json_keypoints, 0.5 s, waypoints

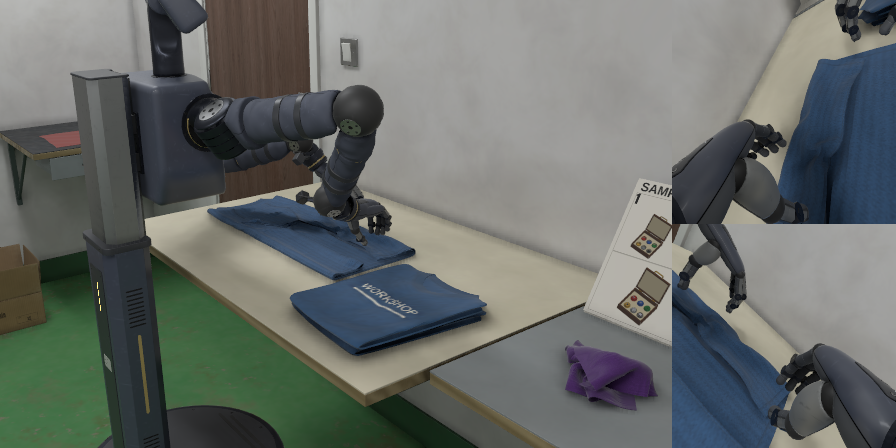R 419 -262 874, 38 12 -91, 87 28 40, 27, tips 15 26 124, 21 68 125, 4 68 125, -12 69 121, -28 71 109. L 502 -25 859, 2 -2 -100, -69 72 -2, 77, tips 15 0 125, 21 -93 125, 4 -93 126, -12 -94 122, -27 -92 108. Base. Camera -634 -1620 1489, 55 77 -32, 81 -58 -2
{"right": {"points": [373.3, -277.4, 983.6, 398.8, -269.2, 864.2, 440.1, -255.7, 883.4], "thumb": [14.9, 25.6, 123.9], "index": [21.4, 68.1, 124.9], "middle": [3.8, 68.0, 124.9], "ring": [-12.4, 68.5, 121.4], "little": [-27.9, 70.9, 109.3]}, "left": {"points": [500.6, -22.4, 978.8, 468.7, 10.4, 857.7, 536.3, -59.8, 860.1], "thumb": [14.7, -0.4, 124.6], "index": [21.1, -93.0, 125.4], "middle": [4.1, -92.8, 125.8], "ring": [-12.4, -94.1, 121.8], "little": [-27.0, -91.7, 108.2]}, "base": [0.0, 0.0, 0.000]}

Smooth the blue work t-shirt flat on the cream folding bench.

{"right": {"points": [373.2, -277.4, 983.6, 398.7, -269.3, 864.3, 440.0, -255.7, 883.5], "thumb": [15.1, 25.5, 124.0], "middle": [3.9, 68.0, 124.8], "ring": [-12.4, 68.6, 121.4], "little": [-27.9, 71.1, 109.3]}, "left": {"points": [511.3, -30.1, 977.2, 492.5, 12.2, 856.2, 532.3, -76.7, 858.2], "thumb": [14.8, -0.5, 124.6], "index": [21.0, -93.2, 125.3], "middle": [4.1, -93.0, 125.8], "ring": [-12.4, -94.4, 121.8], "little": [-27.8, -95.1, 106.6]}}
